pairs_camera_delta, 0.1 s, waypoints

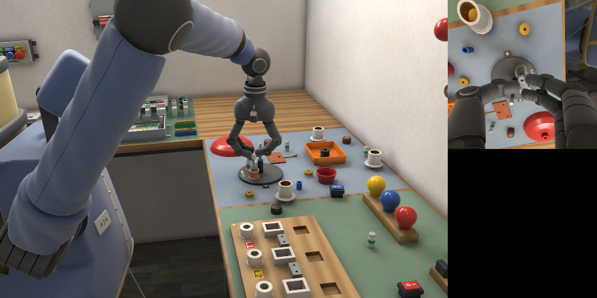R 83 17 1189, 1 91 42, -99 -6 15, 4, tips 0 -16 159, 15 13 161, -15 9 160. Base. Camera 571, -4 -92 -40

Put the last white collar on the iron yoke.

position x=+0 y=+4 z=+0 grip=-3 thumb thumb_x=+0 thumb_y=+1 thumb_z=+0 index index_x=+0 index_y=-3 index_z=-1 middle middle_x=+0 middle_y=+0 middle_z=+0 | base forward=-1 left=+0 turn_left=+0.0
